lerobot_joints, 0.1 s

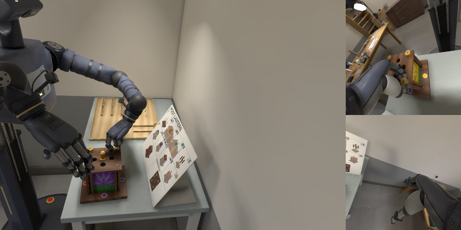R joints 94 95 -62 126 82 -90 45, 399 -419 418, 0 0 -100, 97 -26 0, 96, tips 15 -12 123, 21 106 124, 4 106 125, -13 107 122, -28 104 102. L joints 67 16 -77 86 102 -81 -69, 426 -41 169, 1 0 -100, 70 71 1, 16, tips 17 -32 124, 23 -62 124, 6 -64 125, -10 -41 57, -21 -41 52. Torso joints 764. Base. Camera 614 -836 817, 5 87 -50, 99 1 11
{"right_j1.pos": 94.4, "right_j2.pos": 94.9, "right_j3.pos": -62.5, "right_j4.pos": 126.4, "right_j5.pos": 82.0, "right_j6.pos": -89.9, "right_j7.pos": 44.6, "right_grip.pos": 100, "right_thumb_x.pos": 15.0, "right_thumb_y.pos": -12.1, "right_thumb_z.pos": 123.1, "right_index_x.pos": 21.1, "right_index_y.pos": 105.7, "right_index_z.pos": 124.2, "right_middle_x.pos": 4.0, "right_middle_y.pos": 106.3, "right_middle_z.pos": 125.3, "right_ring_x.pos": -12.5, "right_ring_y.pos": 106.7, "right_ring_z.pos": 121.6, "right_little_x.pos": -28.1, "right_little_y.pos": 104.4, "right_little_z.pos": 102.2, "left_j1.pos": 67.5, "left_j2.pos": 16.2, "left_j3.pos": -76.6, "left_j4.pos": 86.4, "left_j5.pos": 101.9, "left_j6.pos": -81.0, "left_j7.pos": -69.3, "left_grip.pos": 17, "left_thumb_x.pos": 17.4, "left_thumb_y.pos": -31.5, "left_thumb_z.pos": 124.0, "left_index_x.pos": 23.1, "left_index_y.pos": -61.8, "left_index_z.pos": 124.4, "left_middle_x.pos": 6.2, "left_middle_y.pos": -64.0, "left_middle_z.pos": 124.7, "left_ring_x.pos": -10.1, "left_ring_y.pos": -40.7, "left_ring_z.pos": 57.1, "left_little_x.pos": -21.5, "left_little_y.pos": -41.3, "left_little_z.pos": 51.7, "t1.pos": 764.1, "forward.pos": 0.0, "left.pos": 0.0, "turn_left.pos": 0.0}

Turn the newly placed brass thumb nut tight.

{"right_j1.pos": 94.4, "right_j2.pos": 95.1, "right_j3.pos": -62.6, "right_j4.pos": 126.4, "right_j5.pos": 82.1, "right_j6.pos": -89.7, "right_j7.pos": 44.5, "right_grip.pos": 100, "right_thumb_x.pos": 14.9, "right_thumb_y.pos": -12.0, "right_thumb_z.pos": 123.1, "right_index_x.pos": 21.1, "right_index_y.pos": 105.6, "right_index_z.pos": 124.3, "right_middle_x.pos": 3.9, "right_middle_y.pos": 106.3, "right_middle_z.pos": 125.3, "right_ring_x.pos": -12.6, "right_ring_y.pos": 106.7, "right_ring_z.pos": 121.6, "right_little_x.pos": -28.2, "right_little_y.pos": 104.3, "right_little_z.pos": 102.2, "left_j1.pos": 70.2, "left_j2.pos": 9.3, "left_j3.pos": -78.9, "left_j4.pos": 76.9, "left_j5.pos": 106.3, "left_j6.pos": -92.6, "left_j7.pos": -89.2, "left_grip.pos": 2, "left_thumb_x.pos": 15.4, "left_thumb_y.pos": -38.0, "left_thumb_z.pos": 122.0, "left_index_x.pos": 23.1, "left_index_y.pos": -59.3, "left_index_z.pos": 123.9, "left_middle_x.pos": 6.2, "left_middle_y.pos": -60.5, "left_middle_z.pos": 123.7, "left_ring_x.pos": -9.9, "left_ring_y.pos": -40.5, "left_ring_z.pos": 57.2, "left_little_x.pos": -21.0, "left_little_y.pos": -41.0, "left_little_z.pos": 51.8, "t1.pos": 764.8, "forward.pos": 0.2, "left.pos": 0.0, "turn_left.pos": 0.0}
